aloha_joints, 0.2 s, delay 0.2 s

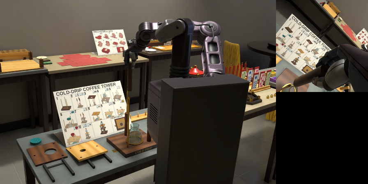R joints 134 22 -106 101 97 -68 65, 478 32 447, 0 0 -100, 96 26 0, 16, tips 13 24 105, 20 54 105, 5 53 105, -8 34 51, -17 32 46. Torso joints 632. Base. Camera -759 435 777, 89 -32 -33, -33 -94 3
[2.340, 0.378, -1.842, 1.761, 1.698, -1.180, 1.127, 0.20, 0.013, 0.024, 0.105, 0.020, 0.054, 0.105, 0.005, 0.053, 0.105, -0.008, 0.034, 0.051, -0.017, 0.032, 0.046, 0.632, 0.000, 0.000, 0.000]

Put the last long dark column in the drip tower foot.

[2.340, 0.378, -1.842, 1.760, 1.699, -1.180, 1.126, 0.02, 0.014, 0.035, 0.102, 0.019, 0.048, 0.104, 0.005, 0.049, 0.103, -0.008, 0.034, 0.051, -0.016, 0.032, 0.046, 0.632, 0.001, -0.001, 0.001]
